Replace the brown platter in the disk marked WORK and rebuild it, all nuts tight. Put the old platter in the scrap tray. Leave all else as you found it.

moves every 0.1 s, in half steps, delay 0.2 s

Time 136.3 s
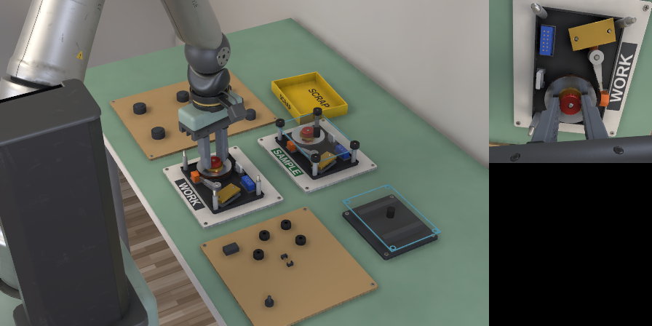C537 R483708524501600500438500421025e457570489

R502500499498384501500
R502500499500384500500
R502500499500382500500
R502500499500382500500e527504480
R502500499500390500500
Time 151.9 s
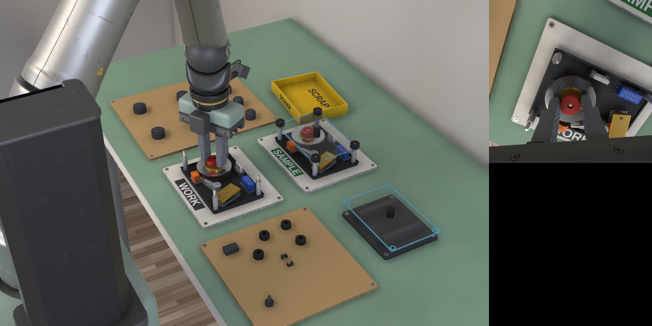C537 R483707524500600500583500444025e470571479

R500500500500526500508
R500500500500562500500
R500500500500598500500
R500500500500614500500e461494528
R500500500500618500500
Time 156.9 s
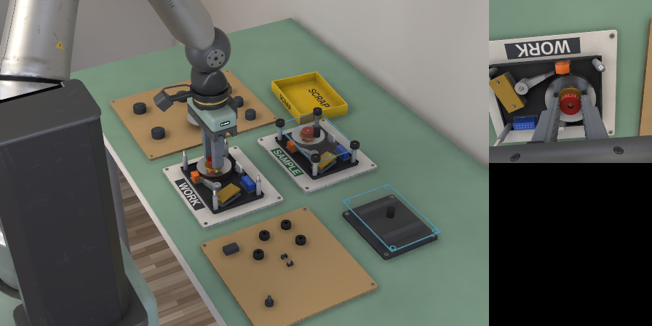C537 R483707524500600500436500577025e442572498

R500500500500382500500
R500500500500382500500
R500500500500384500500e528496482
R500500500500384500500
R500500500500384500500
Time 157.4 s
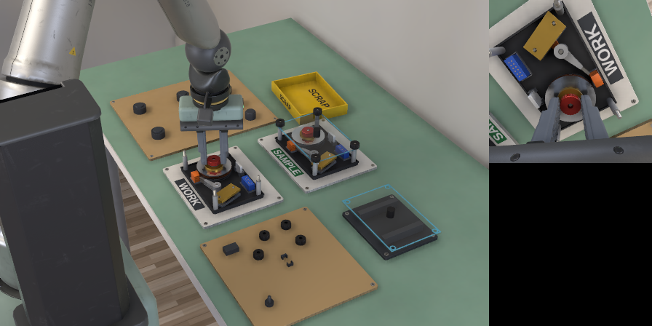C537 R483707524500600500403500476025e451570492

R500500500500384500500
R500500500500382500500
R500500500500382500500
R500500500500384500500
R500500500498384501500
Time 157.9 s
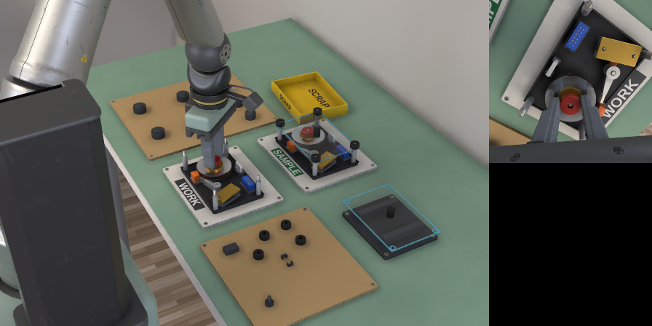C537 R483707524500600500479500402025e460570486

R500500500500384500500
R500498500501384502500
R500496500501392502500
R502496499500434500500
R500500500500478500500
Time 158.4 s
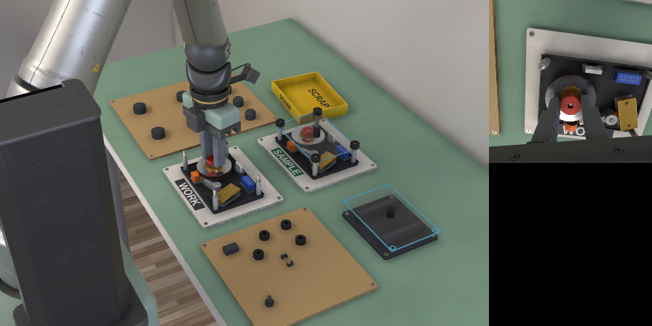C537 R483707524500600500577500436025e469571479

hold
R500500500500500500500
R499496498500508500500
R499482498500550500500
R502466493500594500500
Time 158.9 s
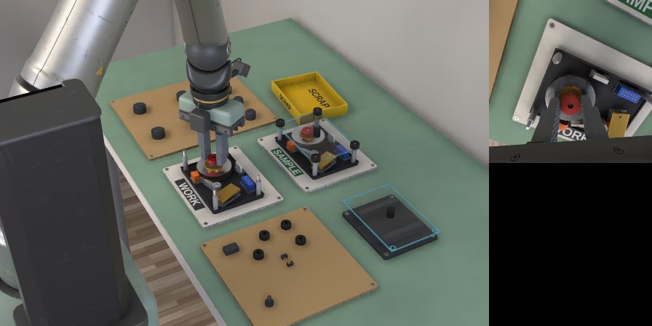C537 R483706524500600500582500443025e470570479

R511460463500612500500
R521466430500614500500
R529480404500616500500
R533494390498616501500
R533500385498616501500
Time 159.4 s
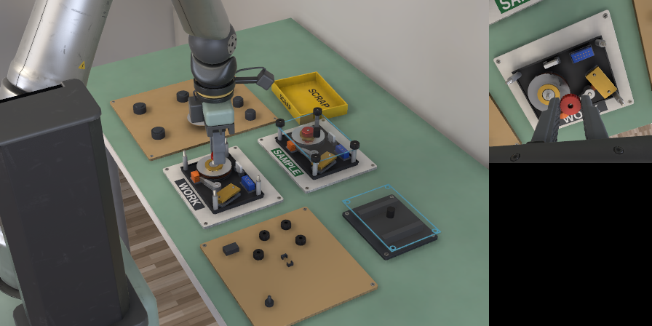C537 R487698511500600500495500400025e460562471

R535500385497616499500
R535500385497614499500
R533500385500614500500
R533502385500614500500
R532508388498614501500
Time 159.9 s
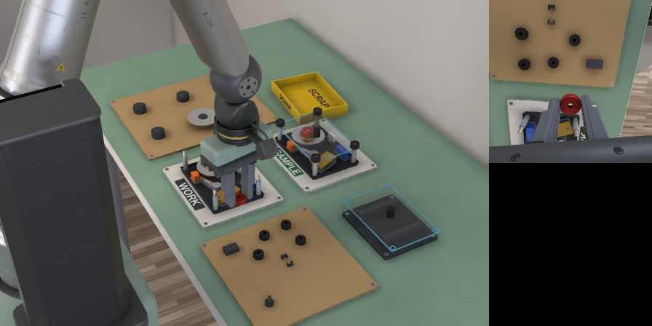C537 R496698479500600501408500461025e458559461

R528534402498614501500
R523556423498616501500
R515560457498616501500
R504550486499606498500
R500538500499564498500
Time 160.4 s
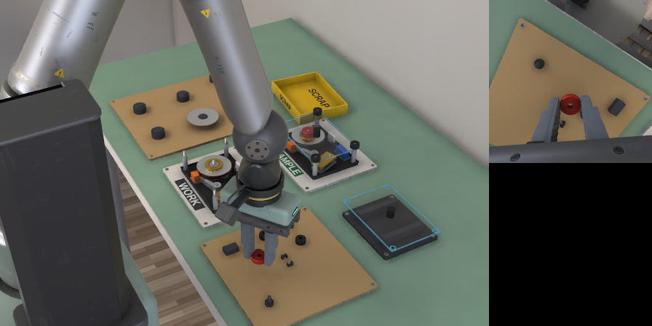C537 R503708456499600500424499565025e472565460

R500526500500522500500
R500516500
R501508502
R501502502
hold
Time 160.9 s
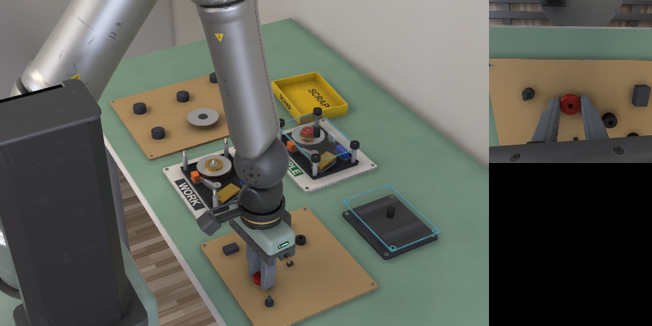C537 R503715455500600500446500584025e478569461

hold
R500500500500500500510
hold
hold
hold
R498494501
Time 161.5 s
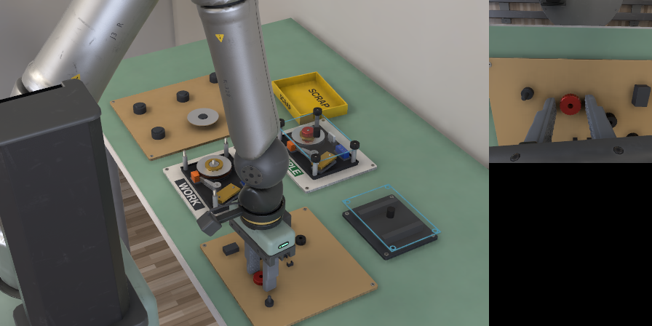C537 R503715456500600500446500584035e478569461

R497466505500498500500
R495438516
R484428554500496500500
R474436591500496500508
R465460615498496501500
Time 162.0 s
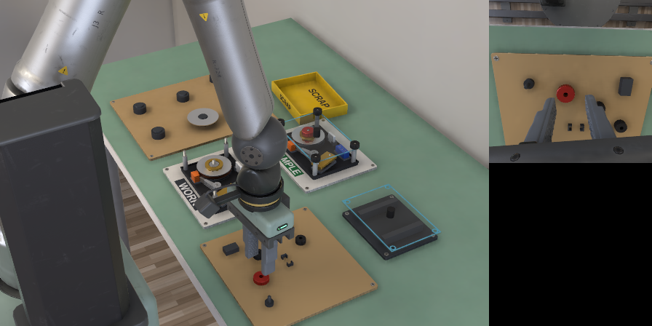C537 R502703461500600501444499583035e464562465

R462484625498496501500
R463498630500496500500
R462500631502496499500
R462500631500496500500
R462502631500494500500
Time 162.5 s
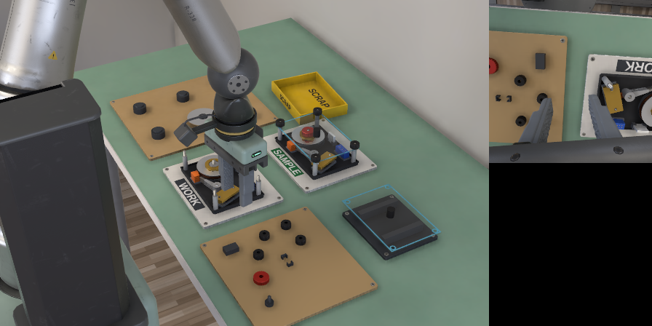C537 R492698495500600500441500581043e448561478

R463512622
R468522606503496501500
R481534563
R495536523
R499522503502498499500
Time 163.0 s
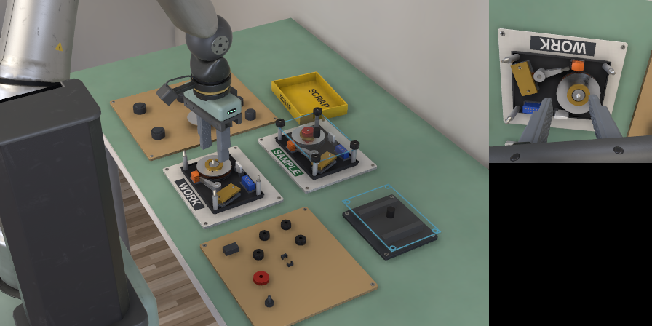C537 R483703524500600500438500579043e443569494

R500508500
R501502497500500500500
hold
R500502500
R498510501
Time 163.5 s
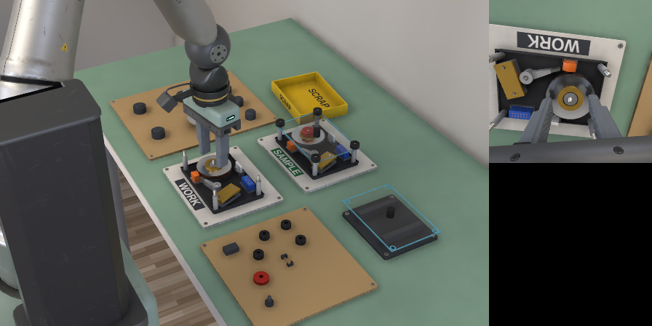C537 R483706524500600500438500578043e444570495

R500520500
R500520500
R502512499
R500506500
hold
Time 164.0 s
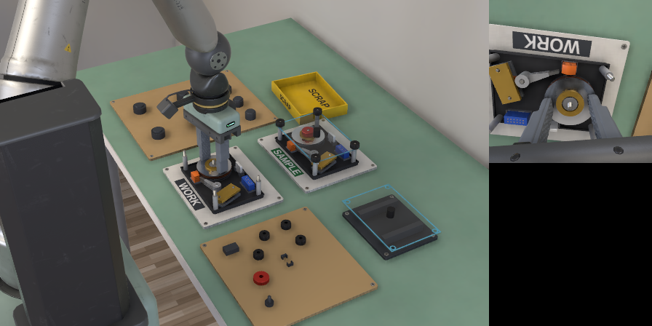C537 R483709524500600500438500578043e446572498

R500502500
R500502500
hold
hold
R500502500500500500485
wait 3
R500496500500500500495
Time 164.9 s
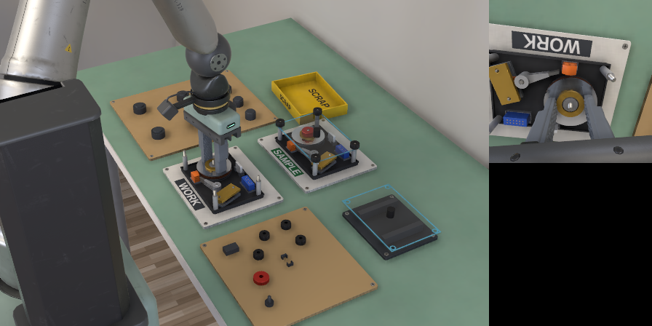C537 R483709524500600500438500578033e446572498

R500488500
R500478500
R500474500
R500478500
hold
hold
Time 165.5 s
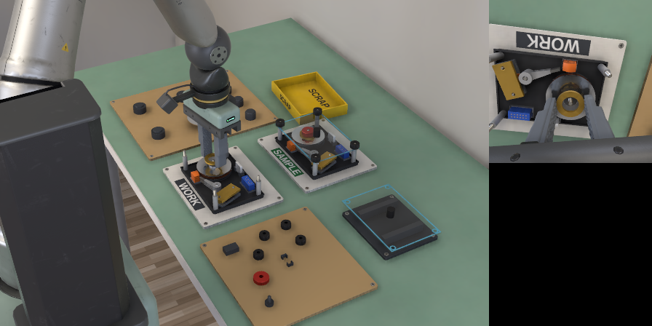C537 R483705524500600500438500578033e444570495

hold
R509478514
R517460532
R529468562
R542486589
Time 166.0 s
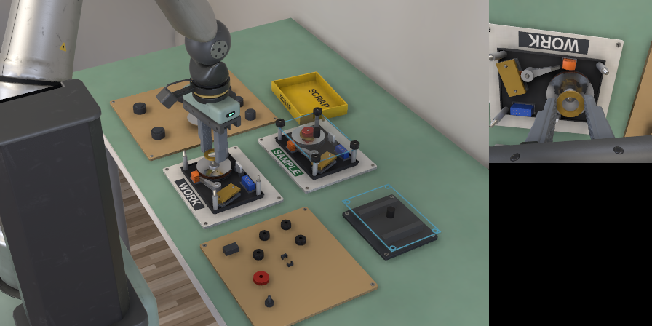C537 R484701526500600500438500578033e442569494

R551496601
R551500601e515554558
R551502601
R548508598
R538522576
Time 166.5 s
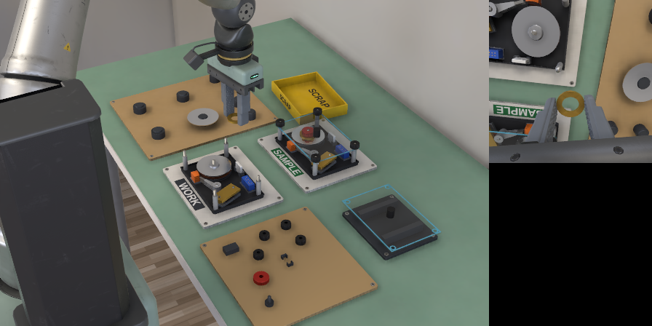C537 R496698551500600500438500578033e446581508

R526534552
R513524525
R503508508
R500500500
hold
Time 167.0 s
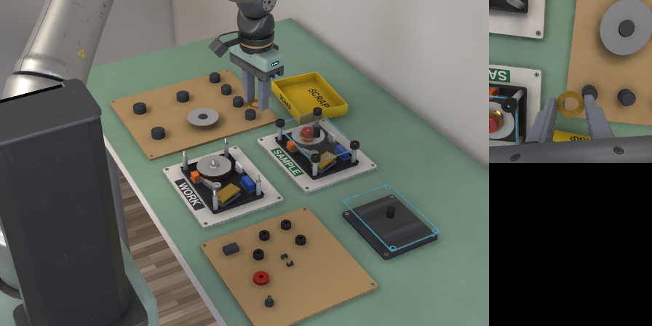C537 R503703566500600500438500578033e450592515

R499502503
R488506521
R479516539
R484528533
R494536515
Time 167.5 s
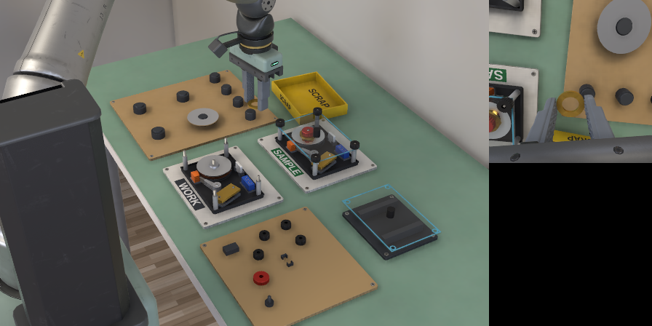C537 R502704569500600500438500578033e449594518

R499526504
R500512500
R499504498
R499506498
R500506500
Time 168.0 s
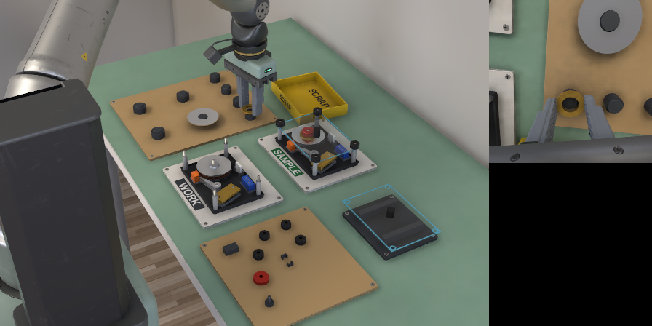C537 R500710573500600500438500578033e450598520

R500504500
hold
hold
R500500500500500500510
hold
hold
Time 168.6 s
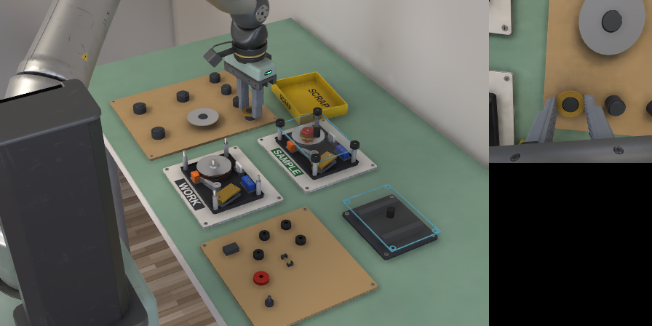C537 R500711573500600500438500578033e450599520

hold
R499484498
R497456492
R487440468
R475442432
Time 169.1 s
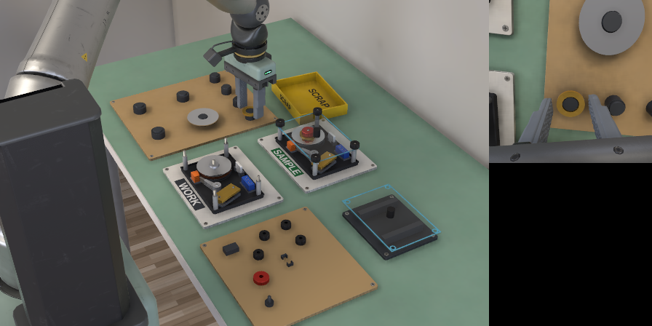C537 R500709572500600500438500578043e449596518

R465458402498500501531
R460480387
R459496383
R457500384500500500500
R458506387
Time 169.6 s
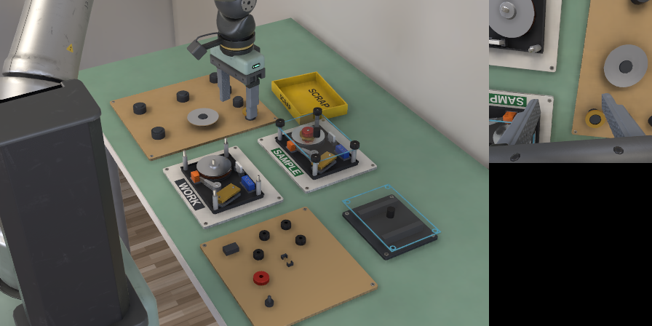C537 R492698549500600500438500578074e443576503

R463520401
R474532429
R489534468
R499528492
R500514500
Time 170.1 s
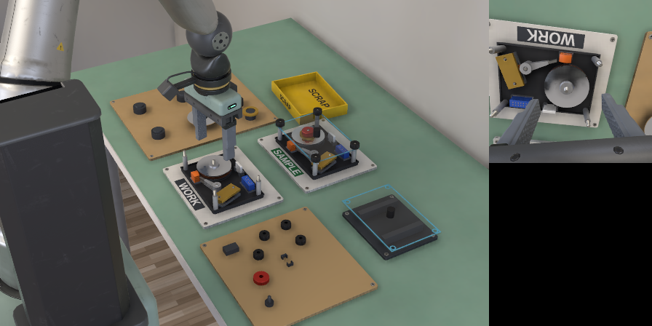C537 R483703524500600501438500578074e443569494

hold
hold
R501508502
R501518502
R499520503
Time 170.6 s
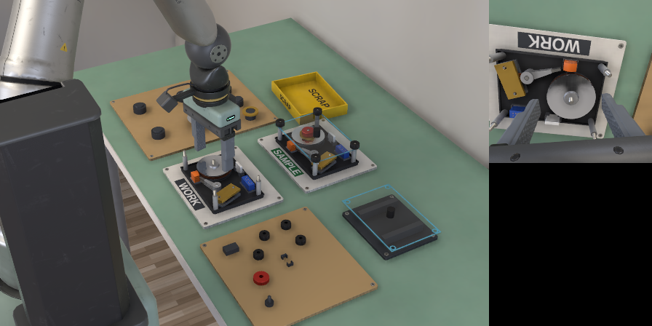C537 R483706524500600500438500578074e444571496

R498514501
R500510500
R502508499
R500504500
R500502500
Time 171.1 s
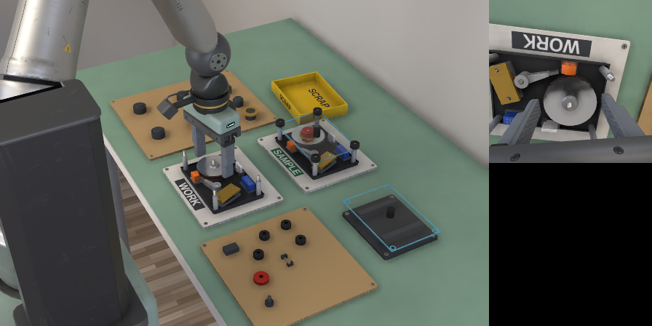C537 R483710525500600500438500578074e446573498

hold
hold
hold
R500500500500500500482
hold
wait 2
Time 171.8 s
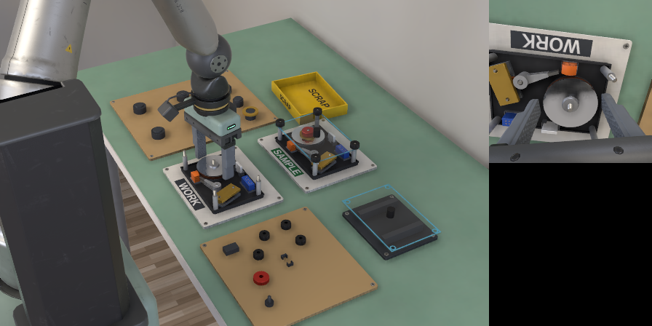C537 R483710524500600500438500578063e446573498

R500494500
R500486500500500500492
R500478500
R500474500
R500478500
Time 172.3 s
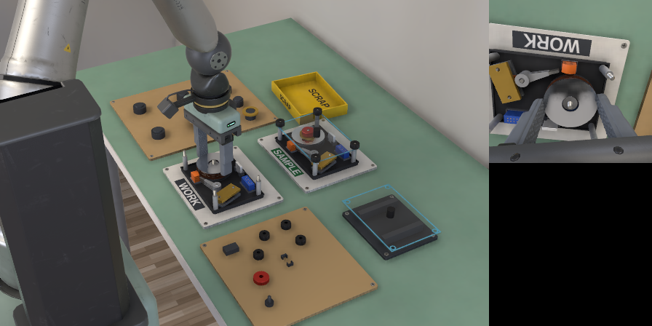C537 R483707525500600500438500578063e445572497

hold
R500498500
hold
hold
R489478512
R476458529
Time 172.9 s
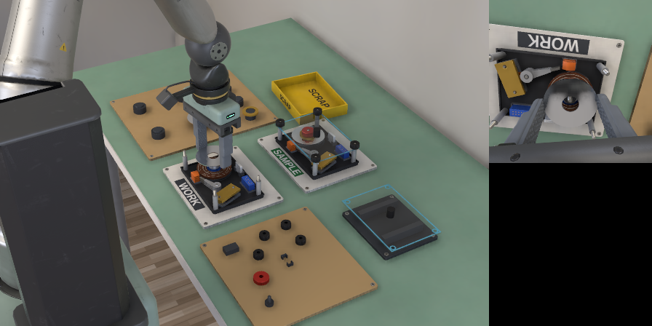C537 R483705525500600500438500578063e443570495

R455464553
R440486573
R432498580
R435506577
R447522562
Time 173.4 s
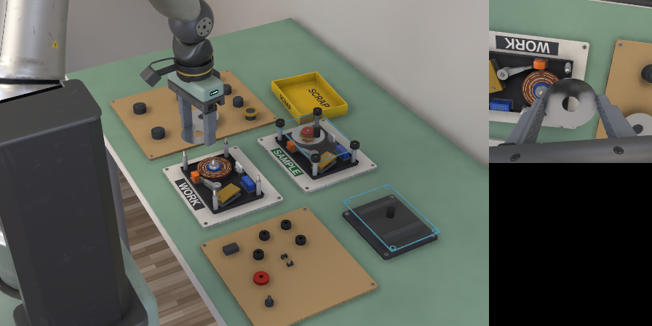C537 R472698538500600500438500578063e432569497

R461536547
R480528523
hold
R500500500
hold
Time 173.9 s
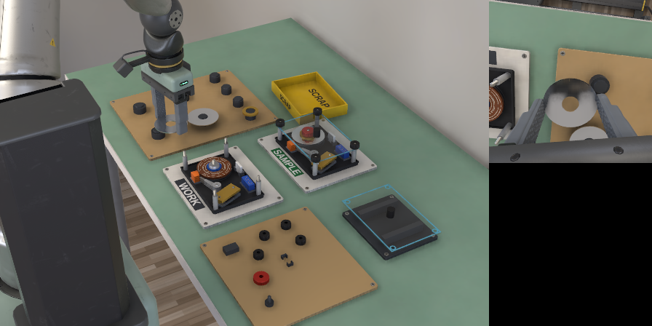C537 R461704550500600500438500578063e428575504

hold
hold
R476504523
R455510542
R460528537
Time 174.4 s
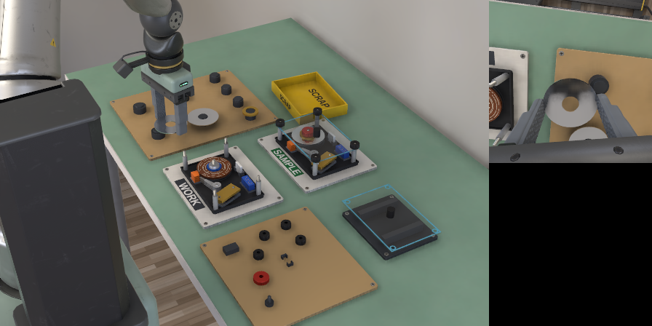C537 R459704552500600500438500578063e427576504

R481540519
R494530508
R496512501
R499504498
R500506500
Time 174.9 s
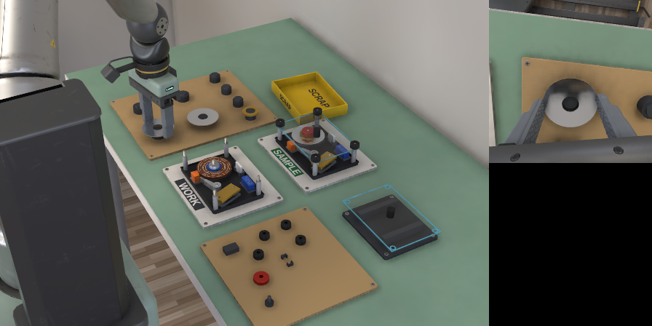C537 R453711557500600500438500578063e424581510

R500506500
R500504500
hold
hold
hold
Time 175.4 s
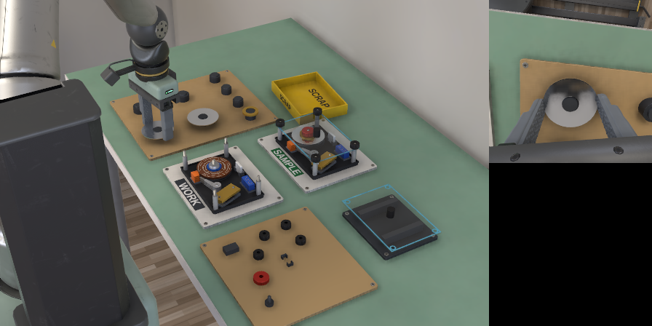C537 R453712557500600500438500578063e424581511

R502500499500500500510
hold
R500500500
hold
R503482497
R508450491
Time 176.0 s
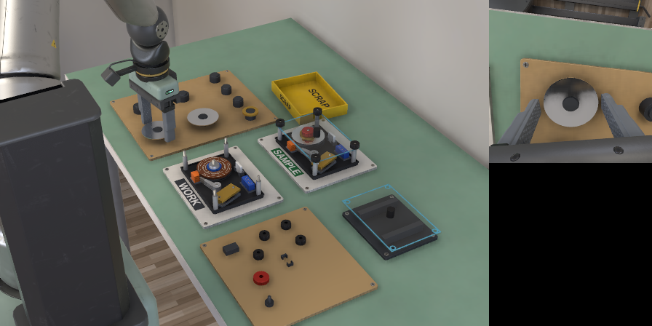C537 R453712557500600500438500578073e425581511

R526434470
R557440437
R580460410500500500464e533458449
R588484399e543470458
R586504404e553482470
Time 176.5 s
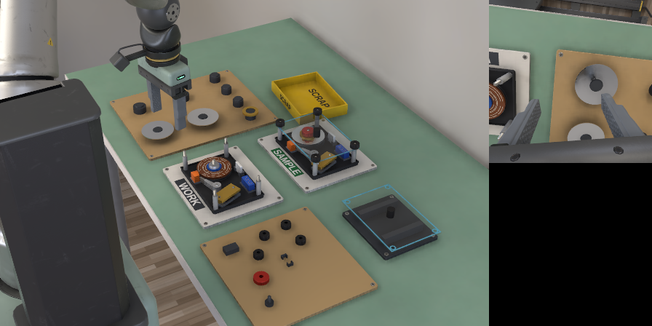C537 R465698544500600500438500578073e429570498

R583516407
R561526429
R531536466
R508534493
hold
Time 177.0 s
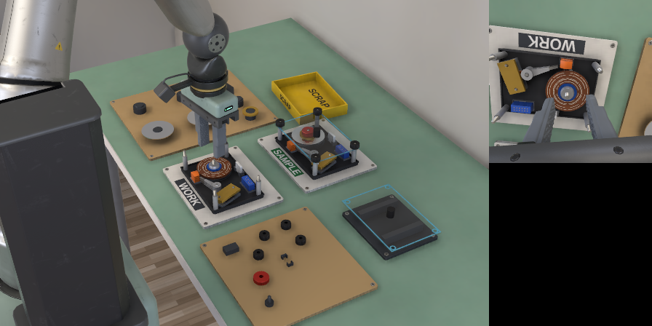C537 R483703524500600501438499578037e442569494

R498502501
hold
hold
R500512500
R498522501
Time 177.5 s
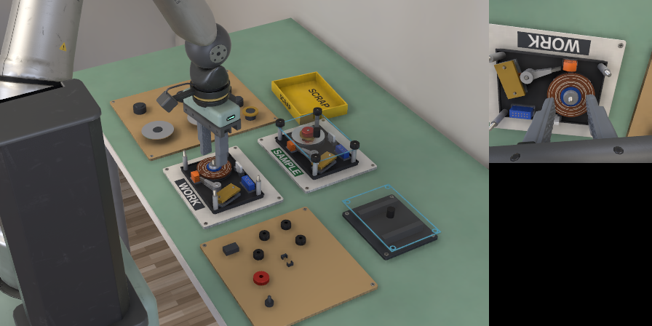C537 R483705524500600500438500578037e443570496

R499522503
R501516502
R500510500
R500506500
R500504500
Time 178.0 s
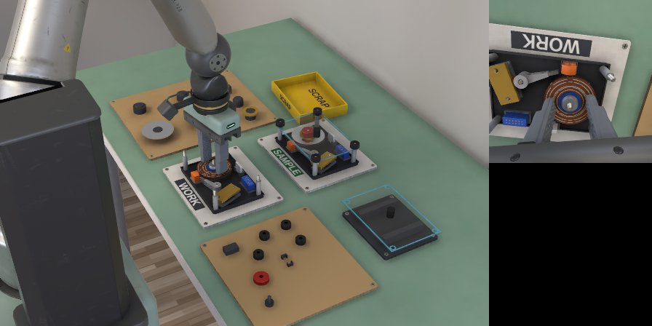C537 R483710525500600500438500578037e445573499

hold
R500502500
hold
hold
R500502500500500500486
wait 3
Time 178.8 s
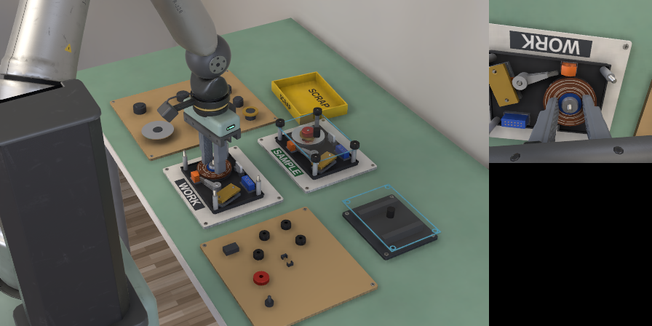C537 R483710524500600500438500578027e446573499

R500496500
R500486500
R500474500
R500468500
R500474500
hold
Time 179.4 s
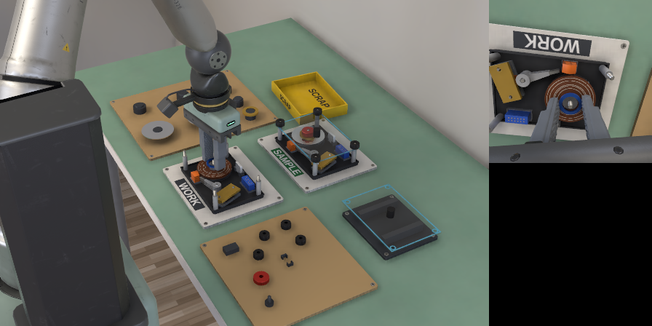C537 R483707524500600500438500578027e443571496

hold
hold
R504478518
R510460541
R517468568
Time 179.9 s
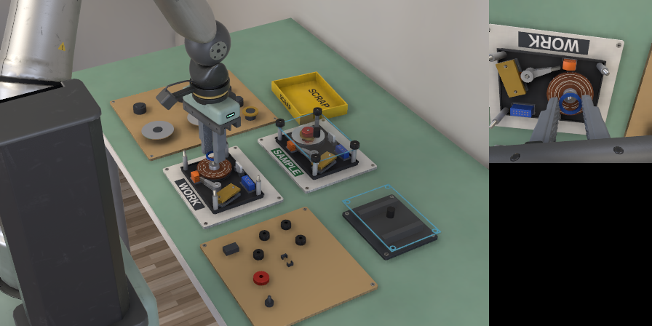C537 R483704525500600500438500578027e442569495

R522486592
R526498603
R524500604500500500500
R524500604
R524500604
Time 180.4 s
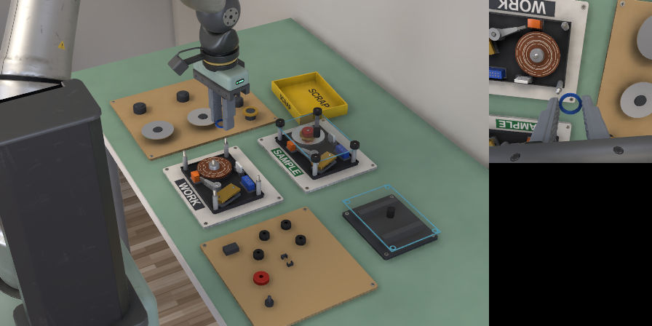C537 R488698547500600500438500578027e441577505

R526502603
R525506599
R519522582
R513536559
R508526531
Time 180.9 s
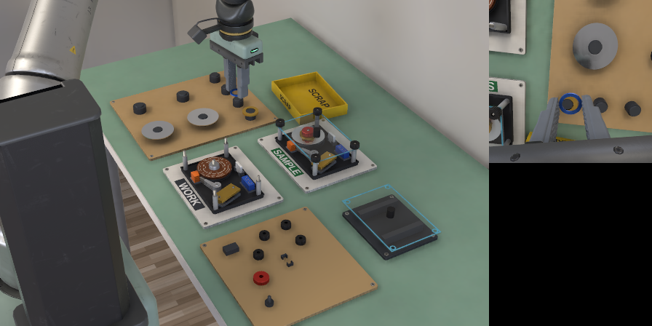C537 R495699575500600499438500578027e445594518

R503508509
hold
R500500500
R499502503
R493510517
